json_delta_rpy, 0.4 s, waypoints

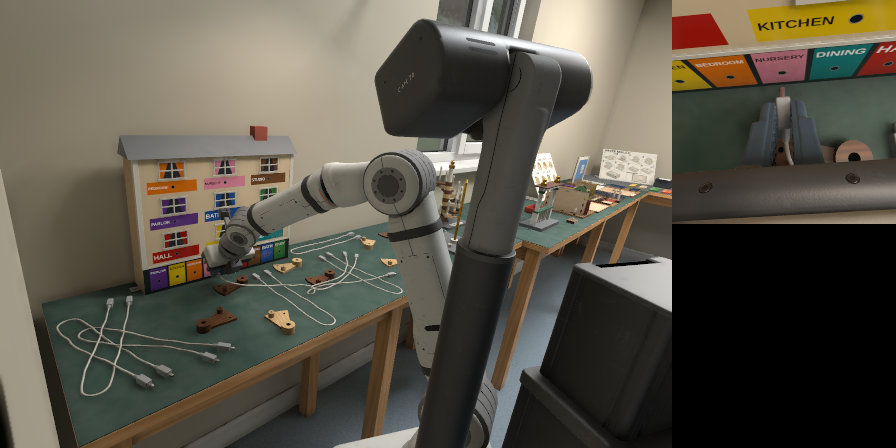R 567 387 799, 60 27 -76, 41 -91 0, 11. Base. Camera -331 391 1246, 89 -32 -32, -31 -95 9

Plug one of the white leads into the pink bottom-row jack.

{"arm": {"position": {"x": 15.7, "y": 6.7, "z": 0.6}, "rotation": {"roll": 0.1, "pitch": -0.2, "yaw": -0.5}, "grip": 0.00}, "base": {"forward": -0.7, "left": 0.0, "turn_left": 0.0}}
